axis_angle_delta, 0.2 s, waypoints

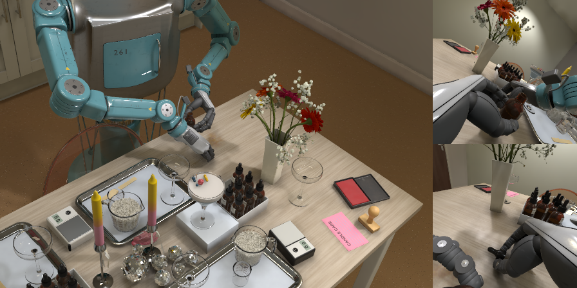R 500 112 766, -13 46 -88, 97 26 0, 7, tips 15 30 124, 15 61 125, 6 44 72. L 404 99 824, 45 -86 -26, -89 -46 0, 31, tips 15 -22 124, 21 -68 125, 4 -68 125. Camera 1614 -578 1987, -63 41 -67, 47 88 9

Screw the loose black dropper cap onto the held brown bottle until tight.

right position: 0.0 0.0 0.0; gripper: 0.0; thumb: 0.2 1.6 -0.6; index: 0.3 -1.5 -0.5; middle: 0.0 0.0 -0.3
left position: 0.0 0.0 0.0; gripper: 1.6; thumb: 0.1 -1.6 -0.4; index: 0.0 1.1 -0.3; middle: 0.0 0.6 -0.2
